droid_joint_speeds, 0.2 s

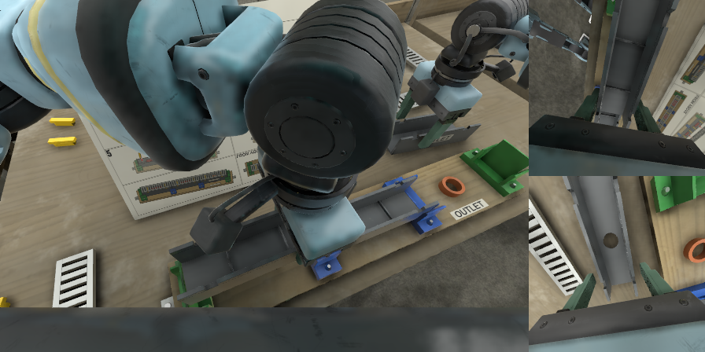R joints 133 48 -109 86 -81 81 -68, 580 -324 48, 0 0 -100, -97 -23 0, 79. L joints 127 6 -80 118 99 -96 -135, 314 -36 128, 1 -2 -100, 93 37 0, 56. Torso joints 347. Base. Head 0 56. Camera 206 0 415, 56 0 -83, 0 -100 0

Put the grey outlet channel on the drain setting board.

[-0.10, -0.02, -0.03, -0.01, -0.08, -0.08, 0.06, 0.57, -0.10, 0.05, -0.09, 0.09, -0.12, 0.05, 0.02, 0.58, 0.000, 0.000, 0.000, 0.00, 0.00, 0.00]
